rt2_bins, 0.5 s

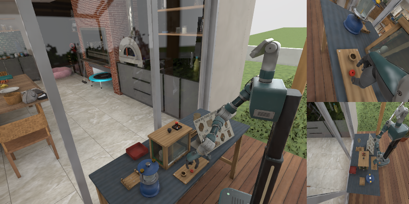R 404 257 814, -1 0 -100, 91 42 -1, 23, tips 15 21 124, 15 73 126, 6 44 75, -10 41 66, -21 39 59. Base. Camera 178 1203 1803, 43 -79 -43, -89 -46 -5

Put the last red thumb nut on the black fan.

0 127 128 107 128 126 128 195 128 128 128 128 128 128 128 128 128 128 128 128 128 128 128 128 128 128
